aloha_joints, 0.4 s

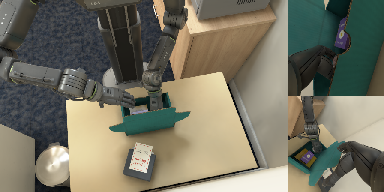R joints 59 43 -69 113 79 -60 -31, 452 -50 317, 16 3 -99, 0 100 3, 81, tips 13 -16 100, 18 95 101, 4 95 102, -10 95 99, -24 93 82. L joints -5 12 -34 88 -32 -45 22, 420 121 19, 21 38 -90, -91 41 -4, 47, tips 13 -11 104, 17 -72 105, 4 -70 105, -11 -65 102, -23 -67 92. Torso joints 880. Base. Camera 753 21 1051, -39 4 -92, 17 98 -3
[-0.091, 0.206, -0.598, 1.530, -0.559, -0.781, 0.381, 0.59, 0.013, -0.011, 0.104, 0.017, -0.072, 0.105, 0.004, -0.070, 0.105, -0.011, -0.065, 0.102, -0.023, -0.067, 0.092, 1.026, 0.750, -1.196, 1.969, 1.385, -1.040, -0.542, 1.00, 0.013, -0.016, 0.100, 0.018, 0.095, 0.101, 0.004, 0.095, 0.102, -0.010, 0.095, 0.099, -0.024, 0.093, 0.082, 0.880, 0.000, 0.000, 0.000]

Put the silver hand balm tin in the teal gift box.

[-0.091, 0.206, -0.598, 1.526, -0.560, -0.778, 0.382, 0.65, 0.013, -0.008, 0.105, 0.017, -0.075, 0.105, 0.004, -0.073, 0.105, -0.011, -0.067, 0.102, -0.023, -0.070, 0.092, 1.026, 0.749, -1.196, 1.969, 1.385, -1.039, -0.542, 1.00, 0.013, -0.017, 0.099, 0.018, 0.095, 0.102, 0.004, 0.095, 0.102, -0.010, 0.095, 0.099, -0.024, 0.093, 0.082, 0.880, 0.000, 0.000, 0.000]
